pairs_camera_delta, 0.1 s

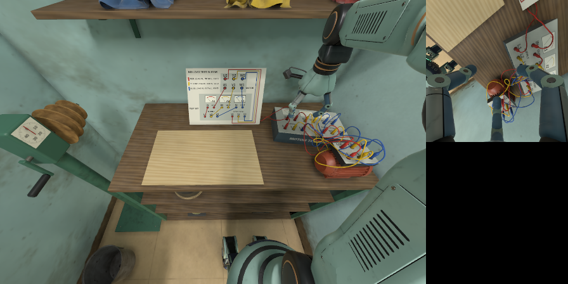R 328 -121 524, 10 56 82, 89 -41 18, 78, tips 0 -48 147, 40 24 147, -40 23 147. Base. Camera 1521, 0 -60 -80

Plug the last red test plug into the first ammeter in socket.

done
